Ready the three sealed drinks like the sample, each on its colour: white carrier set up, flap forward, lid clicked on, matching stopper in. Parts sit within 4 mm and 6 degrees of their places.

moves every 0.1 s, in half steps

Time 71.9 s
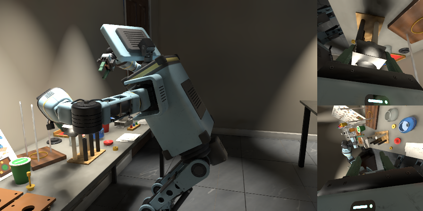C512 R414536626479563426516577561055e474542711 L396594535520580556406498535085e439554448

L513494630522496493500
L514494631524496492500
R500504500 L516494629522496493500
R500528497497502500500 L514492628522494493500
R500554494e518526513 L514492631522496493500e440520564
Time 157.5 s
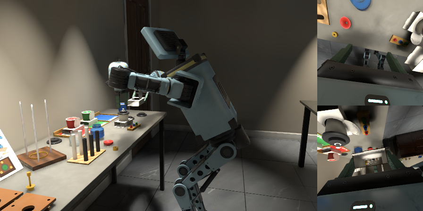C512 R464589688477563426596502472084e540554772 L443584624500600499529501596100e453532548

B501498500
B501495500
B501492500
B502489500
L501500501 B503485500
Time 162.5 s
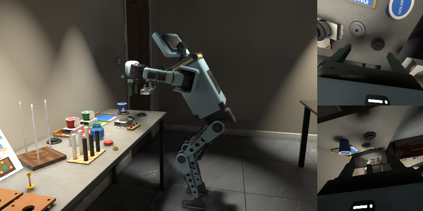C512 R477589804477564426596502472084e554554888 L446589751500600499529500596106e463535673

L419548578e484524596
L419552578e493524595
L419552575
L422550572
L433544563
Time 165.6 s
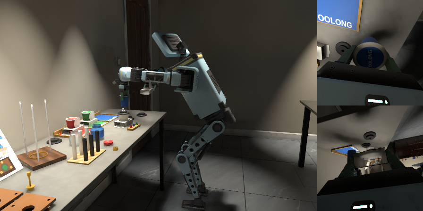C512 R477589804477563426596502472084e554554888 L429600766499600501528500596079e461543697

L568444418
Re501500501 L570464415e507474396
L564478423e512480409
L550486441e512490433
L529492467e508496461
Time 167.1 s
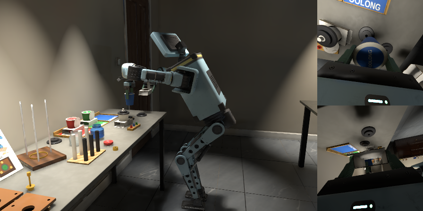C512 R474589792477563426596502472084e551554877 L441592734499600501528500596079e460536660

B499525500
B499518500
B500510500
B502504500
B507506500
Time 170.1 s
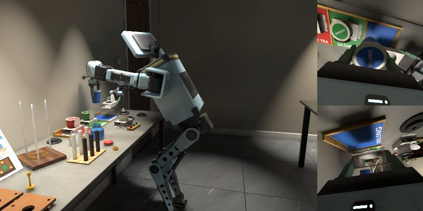C512 R400610755477563426596501472084e480565836 L376585727501600500528500596079e408535654

R426574474 L470488546
R441562479 L484494524
R458548484
R478526491 L500498500
R494510497501500501500
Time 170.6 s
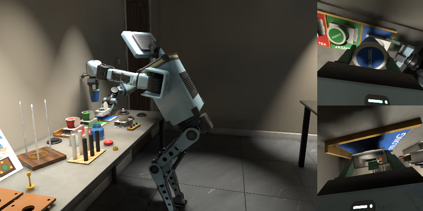C512 R388623750477563426596502471084e469573824 L374584732500600500529500596079e409535663

hold
hold
hold
hold
R486516495 L507506522e505496521
R474532490 L514516545
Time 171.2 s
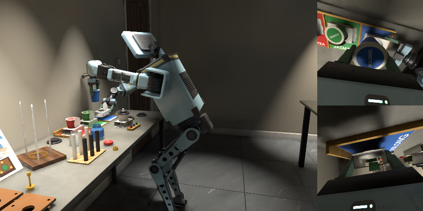C512 R386625750477564426596502472084e468573823 L375585735500600500528500596079e409535665

R478536491 L515526549
R489528498499500501500 L512530538
R497518497 L508520521
hold
L500498500
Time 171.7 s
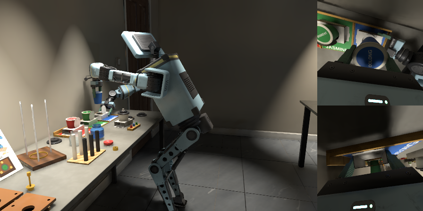C512 R384630749477563426596502472084e466578819 L377590742500600500528500596079e411538672

hold
hold
hold
R501502501 L501498501
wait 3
R500500503 L500530500500486500500
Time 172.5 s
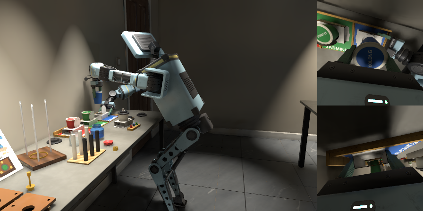C512 R384630749476562425596502472084e466578819 L377590742500600500528500596079e411538672

L503560500500472500500
L510570498500464500500
R499500501 L518562495500460500500e493522483
L519562493500456500500e495518485
L515558495500452500500
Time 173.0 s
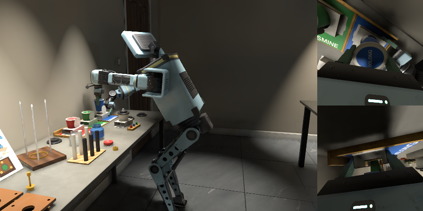C512 R384630749477563426596503472084e466577819 L380607741500600500495500600079e409545669

L508544497500444500500
L501524499500438500500
L499514499500442500500
L500516500500454500500
L500520500500470500500
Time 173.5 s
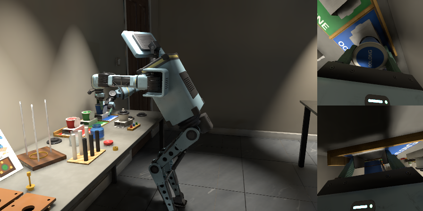C512 R384630749477563426596502472084e466578819 L381615740500600500447500585079e409549669

L500524500500482500500
L500516500
hold
L500498500
hold
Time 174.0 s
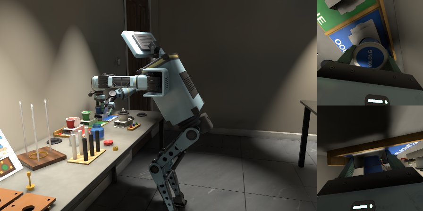C512 R384630749477563426596502472084e466578819 L381618740500600500441500580079e409551669

hold
L499498499
hold
L499500499
L500502500
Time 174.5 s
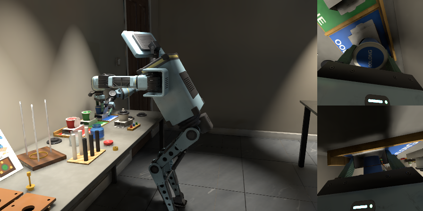C512 R384630749477563426596502472084e466578819 L381619740500600500441500581079e409551669

L500502500
L500502500500500500515
hold
R501500499 L500500500
hold
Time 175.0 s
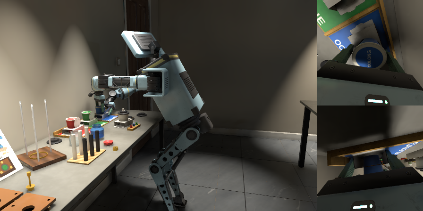C512 R384630749477563426596502472084e466578819 L381619740500600500441500581094e409552669

R500500500500500500514
R500500500 L500498500e500490503
R501498499 L500492500
R503498500 L500466500
R504496504 L500440494500502500500
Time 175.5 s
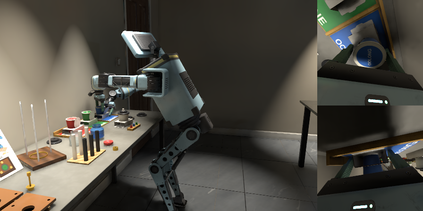C512 R385630749477563426596502472098e466578819 L380616740500600500441500581094e409549669

R508482521 L497424476500512500500
R514466539501500501500 L499428451500526500500
R518456549506492503500 L497448417500544500500e488464411
R522454544512480505500 L497472393500558500500
R522456530520464510500 L501486391500564500500
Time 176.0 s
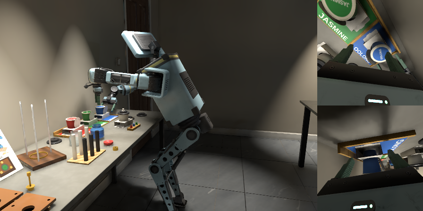C512 R389621759480566427597506478098e470572826 L380601724499600500468500595094e407540651

R522464517528452514500 L506492403499566499500
R522468512532446515500e471448487 L514494424499566499500
R522470514534446517500e475448489 L521494446499566499500
R522468514534446517500 L527494470499564499500
R525472514534446517500 L531494490500562500500e505492480
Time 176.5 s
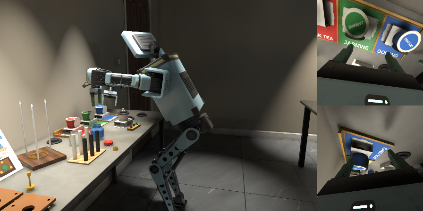C512 R395613763500583444594519529098e465560824 L384598706500600500528500596094e408540632

R525474517534446517500 L533496502500558500500
R528478520533446514500 L529496507500548500500
R532484521533446514500 L517500508499528499500
R534488522534446517500
R534492525534446517500
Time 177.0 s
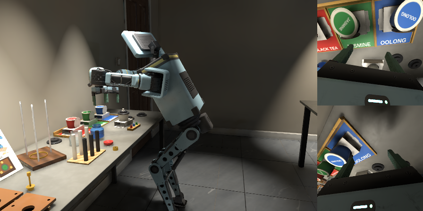C512 R403607768507597475563515576098e464550823 L389598706500600500560500580094e408540631

R534494525532448515500e510464509 L500500500500500500500
R531494522528454514500e510466509
R524494519525460511500e509478508
R515498511514476505500
R506498503504492501500 L500498500
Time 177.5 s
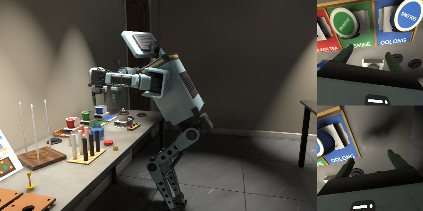C512 R410606774500600500528500596098e466544825 L390598706500600500560500580094e408540631

hold
R499500499
B499500500
B492504500
B481512500
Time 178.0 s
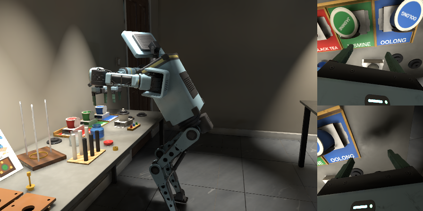C512 R410606773501600499528500596098e467544825 L390598706500600500560500580094e409540630

B469520500
R505496494501500501500 B459527500
B454530500
R501498499 B454530500
B459527500
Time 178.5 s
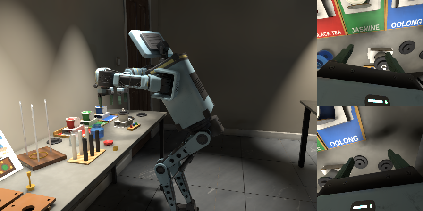C512 R427606753500600500528500596098e483544805 L407598686500600500560500580094e425540611

B468521500
B481512500
hold
hold
hold
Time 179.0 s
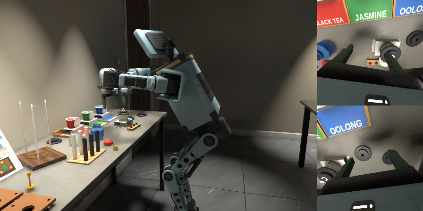C512 R434606745500600500528500596098e490544797 L414598678500600500560500580094e432540603

hold
R503498497
hold
hold
hold
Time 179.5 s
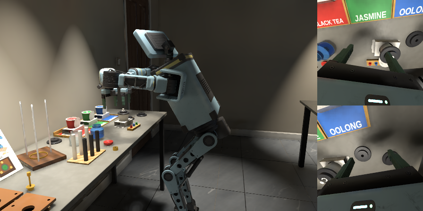C512 R434606745500600500528500596098e490544797 L414598678500600500560500580094e432540603

hold
R528500514500500500474 L530502500500496500460
R555502528 L562504502500494500460
R580508542 L590504505500490500460
R593516546 L605506505500488500460e501494496
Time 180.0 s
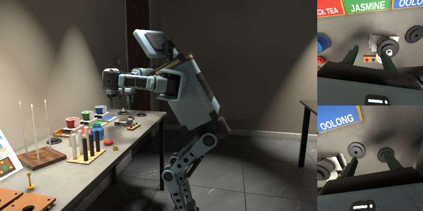C512 R444607750500600500528500596072e499545805 L425599679500600500556500583058e433540601

R589542545 L609518504500488500472e500496506
R576564538 L606532504500488500500
R557568529 L596550503500488497500
R539554519e534520517 L587562502500490497500
R520532510e515504508 L569560500500492497500
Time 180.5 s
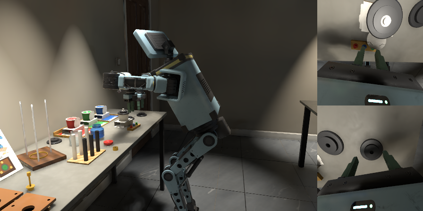C512 R462621760500600500529500596072e514551815 L452609680500600500547500588030e431543605

Re504500501 L550546501e494522524
L526526501500498500500
hold
hold
hold
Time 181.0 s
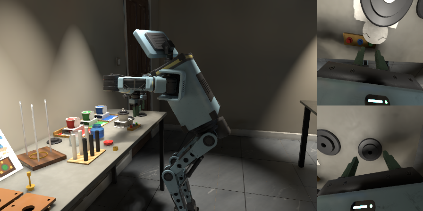C512 R463622760500600500529500596072e515551815 L459615680500600500545500589030e431546609

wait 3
R499498499 L497500500
hold
L499500499
hold
hold
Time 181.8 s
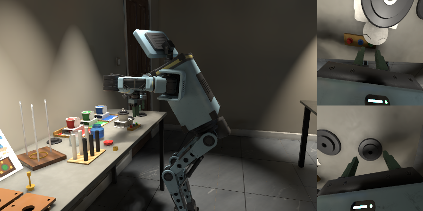C512 R463622760500600500529500596072e515551815 L458615680500600500545500589030e431546608

R503522500 L501520501
R506546500501500501500 L503542503
R504554498 L503552503
R500546500500500500480 L503548503
R500528500 L501544501
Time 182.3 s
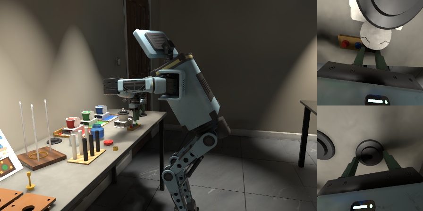C512 R463631760500600500529500596070e514556814 L459625680500600500545500589030e431552610

L500538500
R501506501 L500522500
L500508500
hold
R501506501500500500496 L500500500500500500482
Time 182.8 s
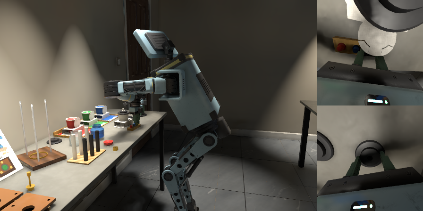C512 R463632760500600500529500596055e514556814 L459630680500600500545500589030e431556611

hold
hold
L499500501
L499500501500500500497
hold
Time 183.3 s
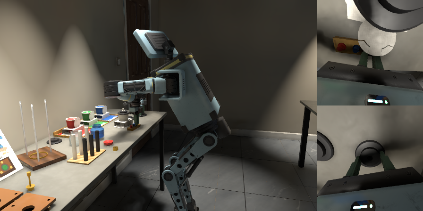C512 R463632760499600500529500596055e514556814 L459630680500600500545500589013e431556611

L500500500500500500496
L500500500500500500508
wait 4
R501472501 L499476501e499478499
R501438501 L499450501
R499404499e509454505 L500432500
R501390499e510446504 L501428499
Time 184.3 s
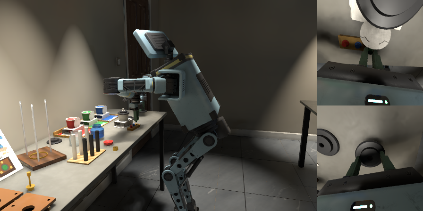C512 R463620760499600500529500596055e515551815 L459621680500600500545500589013e431550610

R501400499e509452502 L498426496500496500500
R500424500 L497426489500492500500
R500462500 L489440464499486499500
L481452440500480500500
L481476432500480500500
